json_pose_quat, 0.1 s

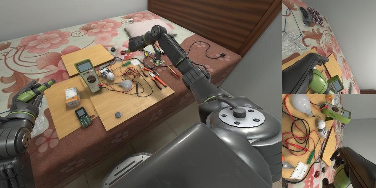R 681 -370 660, 69 -21 -70, 24 97 -5, 36, tips 15 12 112, 15 82 113, 6 44 74, -10 40 66, -22 39 60. L 527 107 764, 67 -74 0, -70 -63 34, 96, tips 15 12 123, 21 -106 124, 4 -106 125, -13 -107 122, -28 -104 102. Camera 85 -42 1069, 52 -33 -79, -54 -84 0
{"right": {"position": [0.681, -0.370, 0.660], "rotation": [0.384, 0.103, 0.915, -0.070], "gripper": 0.036, "thumb": [0.015, 0.012, 0.112], "index": [0.015, 0.082, 0.113], "middle": [0.006, 0.044, 0.074], "ring": [-0.010, 0.040, 0.066], "little": [-0.022, 0.039, 0.060]}, "left": {"position": [0.527, 0.107, 0.764], "rotation": [0.394, 0.688, -0.170, 0.585], "gripper": 0.096, "thumb": [0.015, 0.012, 0.123], "index": [0.021, -0.106, 0.124], "middle": [0.004, -0.106, 0.125], "ring": [-0.013, -0.107, 0.122], "little": [-0.028, -0.104, 0.102]}}

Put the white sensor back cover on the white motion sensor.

{"right": {"position": [0.711, -0.399, 0.659], "rotation": [0.390, 0.106, 0.912, -0.074], "middle": [0.006, 0.043, 0.074], "ring": [-0.010, 0.040, 0.065], "little": [-0.021, 0.039, 0.060]}, "left": {"rotation": [0.395, 0.687, -0.170, 0.585]}}
